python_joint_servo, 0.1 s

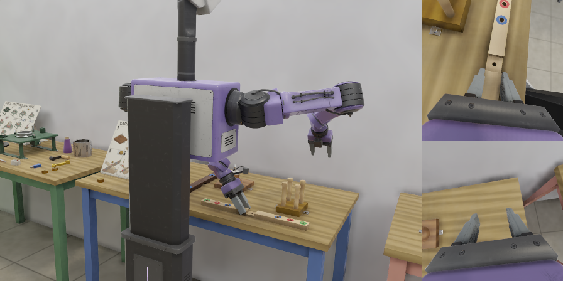R joints 115 64 48 102 57 49 35, 612 -350 227, 57 1 -82, 1 -100 0, 61. L joints 83 4 47 101 34 20 39, 309 -125 22, -1 -59 -81, -100 2 0, 35. Torso joints 833. Base. Camera -1079 -696 636, 86 46 -22, 47 -88 3
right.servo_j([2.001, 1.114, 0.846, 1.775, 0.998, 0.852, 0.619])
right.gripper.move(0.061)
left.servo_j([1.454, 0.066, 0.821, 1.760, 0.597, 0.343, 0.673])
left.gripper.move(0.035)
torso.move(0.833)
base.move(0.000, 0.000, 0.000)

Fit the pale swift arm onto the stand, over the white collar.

left.servo_j([1.471, 0.067, 0.824, 1.776, 0.607, 0.346, 0.675])
left.gripper.move(0.025)
